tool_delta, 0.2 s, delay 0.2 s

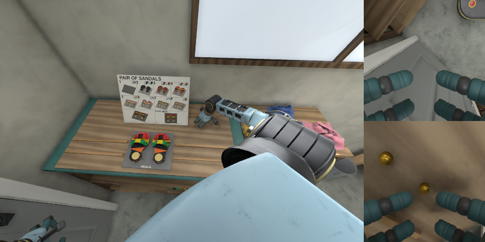R 134 693 509, -14 98 16, -75 0 -66, 22, tips 19 -19 109, 19 19 109, -19 19 109, -19 -19 109. L -429 603 -54, -11 98 13, 63 17 -76, 22, tips 19 19 109, 19 -19 109, -19 -19 109, -19 19 109. Base. Head -40 53. Camera 1565, 0 80 60, 100 0 0

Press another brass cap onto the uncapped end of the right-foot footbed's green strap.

R503500513500500500500t500500500i500500500m500500500r500500500 L500500500500500500499t500500500i500499500m500500500r500500500 B500500500 E500500
